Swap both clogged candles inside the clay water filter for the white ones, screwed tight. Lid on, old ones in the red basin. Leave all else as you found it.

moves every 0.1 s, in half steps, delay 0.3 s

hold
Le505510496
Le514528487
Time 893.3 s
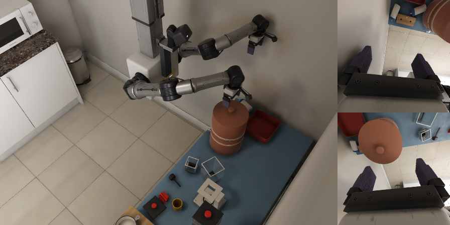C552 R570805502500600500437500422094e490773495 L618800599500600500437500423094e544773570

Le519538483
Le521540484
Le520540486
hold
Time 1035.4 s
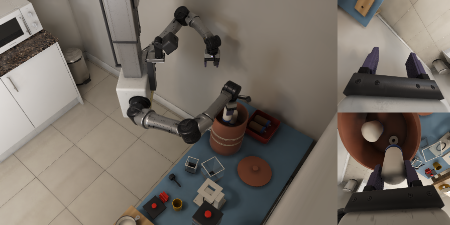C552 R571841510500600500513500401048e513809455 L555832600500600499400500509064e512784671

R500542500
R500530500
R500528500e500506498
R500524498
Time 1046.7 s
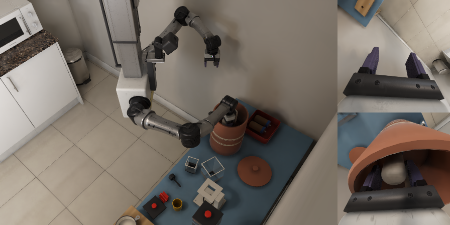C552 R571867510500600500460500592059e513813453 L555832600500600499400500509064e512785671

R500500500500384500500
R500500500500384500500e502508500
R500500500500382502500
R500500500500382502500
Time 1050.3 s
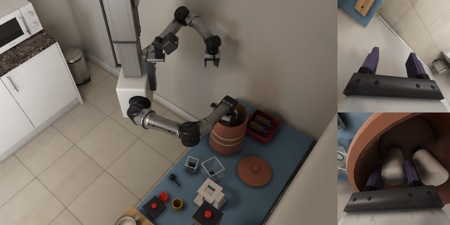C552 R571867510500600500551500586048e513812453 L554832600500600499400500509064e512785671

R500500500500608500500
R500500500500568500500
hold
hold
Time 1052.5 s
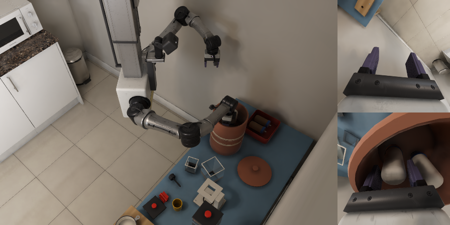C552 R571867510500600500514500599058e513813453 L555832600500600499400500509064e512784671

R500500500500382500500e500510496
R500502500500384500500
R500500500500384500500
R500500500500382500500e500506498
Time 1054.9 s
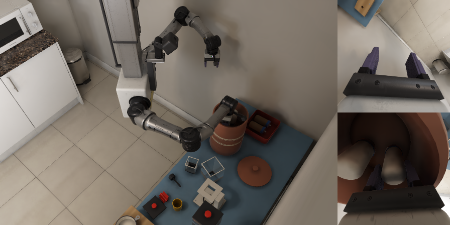C552 R571867510500600500459500409049e514821451 L555832600500600499400500509064e512785671

R500500500500612500500
R500500500500612500500
R500500500500610500500e498486502
R500500500500610500500
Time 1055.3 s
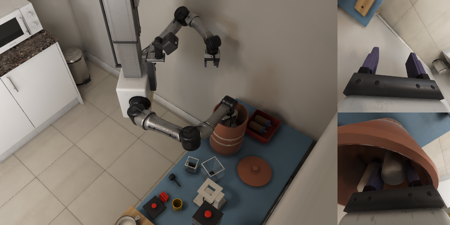C552 R571867510500600500408500461049e513819452 L555832600500600499400500509064e512785671

R500500500500612500500
R500500500500612500500e498488502
R502500500500612500500
R502500500500612500500
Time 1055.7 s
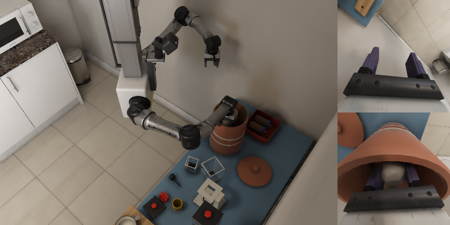C552 R571867510500600500415500552049e513817452 L555832600500600499400500509064e512785671

R502500500500612500500e498486504
R502500500500610500500
R502500500500610500500
R502500500500602500500
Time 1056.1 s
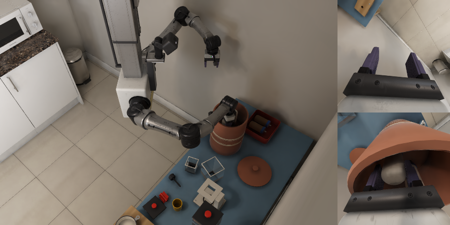C552 R571867510500600500483500599049e513814453 L554832600500600499400500509064e512785671

R502500500500582500500e498486504
R502500500500562500500
R502500500500548500500
R502500500500538500500
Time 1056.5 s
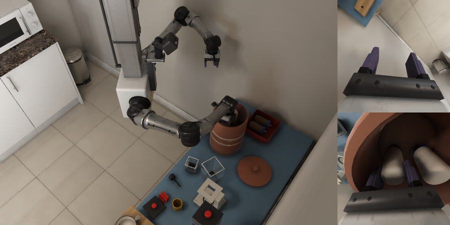C552 R571867510500600500557500582049e513812454 L554832600500600499400500509064e512785671

R502500500500528500500
R502500500500518500500
R500500500
hold
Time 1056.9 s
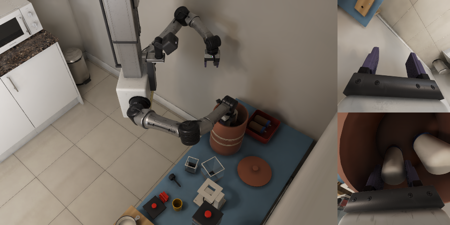C552 R571867510500600500580500560049e512810454 L555832600500600499400500509064e512785671

hold
R500500500500512500500
R500500500500520500500
R500500500500518500500
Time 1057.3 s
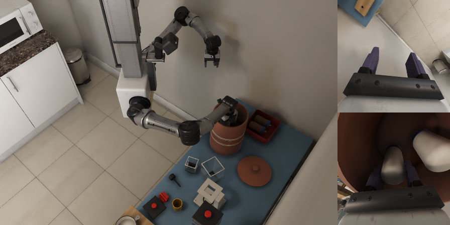C552 R571867510500600500583500556049e512810454 L555832600500600499400500509064e512785671

hold
hold
R500500500500502500510
hold
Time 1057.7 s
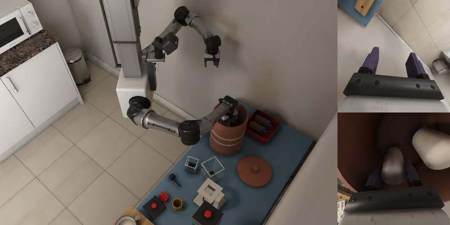C552 R571867510500600500588500548049e512809454 L555832600500600499400500509064e512785671

hold
hold
R500496500
R500476500
R502450500
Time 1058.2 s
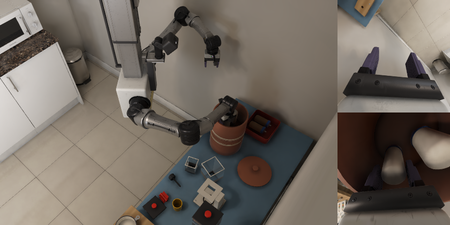C552 R571867510500600500588500548058e512809454 L555832600500600499400500509064e512785671

R502424498
R507410493500496498500
R533424471499484492500
R563452444499470486500e496490500
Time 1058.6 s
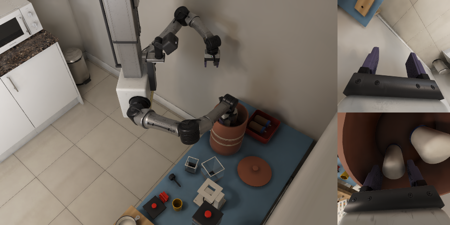C552 R571862510500600500588500547059e512807454 L555832600500600499400500509064e512785671

R581478426498462482500
R589496419496458478500
R590508417492456479500
R590514417492456477500
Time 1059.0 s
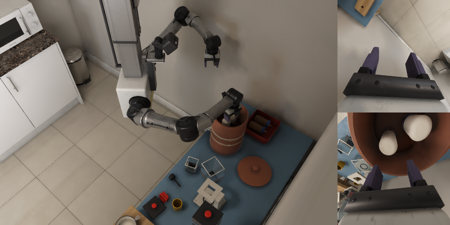C552 R578846503506600500582495558059e510802455 L555832600500600499400500509064e512785671

R584532417490456477500
R573556423488456477500
R552584437488460479500
R534604453488468481500
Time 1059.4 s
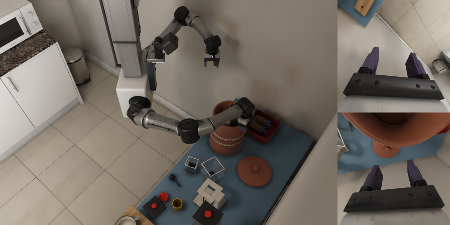C552 R598847485521598501557487581059e512808455 L555832600500600499400500509064e512785671

R517616464488474483500
R505620473491476487500e490552475
R500624478491478489500
R500620480491480489500
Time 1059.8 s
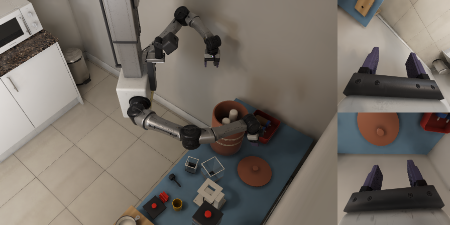C552 R610863471535594501530488595059e514819452 L555832600500600499400500509064e512785671

R500618480491480489500
R502612480489480489500
R500592482491484491500
R499566488495488492500
